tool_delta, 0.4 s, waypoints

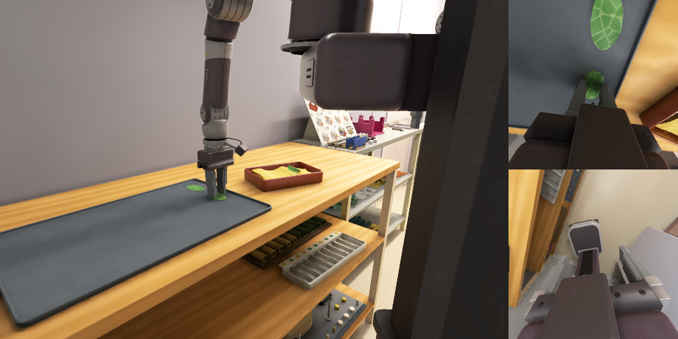R 446 98 736, 0 100 0, 100 0 -5, 94. L -104 311 824, 1 100 0, 67 0 74, 28. Base. Camera 1195, 0 29 96, 100 -2 0

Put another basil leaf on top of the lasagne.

R500500500500500500500 L500499509500501497500 B500500500
